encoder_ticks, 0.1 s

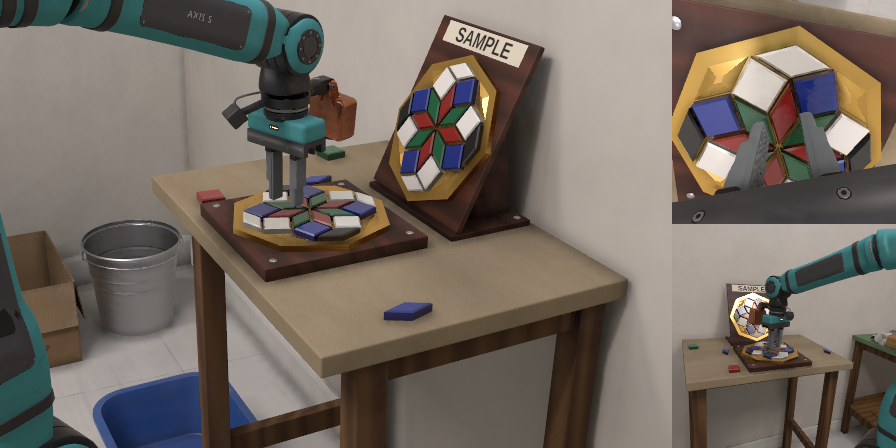R joints -21 -11 121 0 71 0, 489 169 67, 0 0 -100, -36 93 0, 31. Camera -67 -995 579, 44 80 -40, 88 -48 1
1804,1918,3423,2051,2852,2053,31

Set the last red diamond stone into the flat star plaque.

1805,1910,3396,2051,2887,2052,71
